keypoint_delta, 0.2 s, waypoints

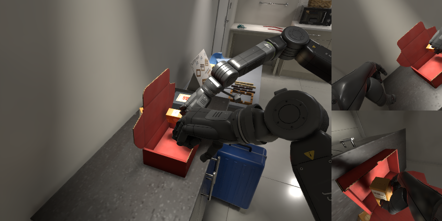R 79 464 683, -52 70 48, -37 33 -87, 18, tips 15 24 124, 14 71 125, 6 45 63, -10 43 56, -22 42 51. L 60 316 352, -29 94 19, 79 35 -51, 41, tips 15 -8 125, 15 -85 126, 6 -44 74, -10 -40 66, -22 -39 60. Base. Camera 587, 1 54 84, 100 -2 0

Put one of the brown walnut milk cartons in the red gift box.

R497522501494505488505495514t500522494i504477494m500500501r500499501l500500500 L500500500504501497497498502t500500500i500499500m500500500r500500500l500500499
